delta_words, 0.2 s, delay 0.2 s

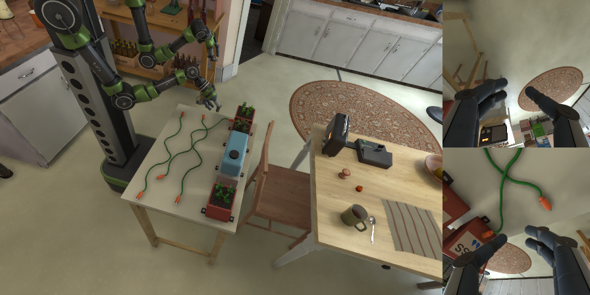R 51 776 905, 32 94 13, -75 17 64, 29, tips 0 -24 145, 12 23 147, -12 22 146. L 46 673 1275, 39 92 8, 37 -23 90, 29, tips 0 23 145, 12 -23 146, -12 -23 146. Base. Camera 877, 9 77 63, 99 -12 0

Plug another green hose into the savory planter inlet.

R left 28 down 3 away 9 tipnear 5 ccw 19 tipleft 5 close 1t500500500i500500499m500500500 L right 0 open 1t500500500i500500500m500500500 B500500500
